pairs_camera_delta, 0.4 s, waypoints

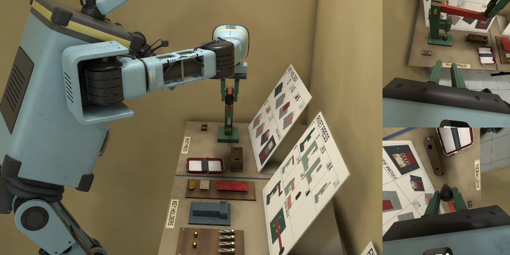R 131 -103 1899, 0 93 36, -99 -4 10, 31. L -69 -156 2057, 67 73 12, -21 34 -91, 23. Base. Camera 781, 1 -94 -35

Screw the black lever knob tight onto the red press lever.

R: position x=-1 y=+0 z=+1 rotation rx=+0.3 ry=+48.0 rz=+18.7 grip=-3 | L: position x=+0 y=+0 z=+1 rotation rx=-0.1 ry=+0.0 rz=+0.0 | base forward=+0 left=+0 turn_left=+0.0
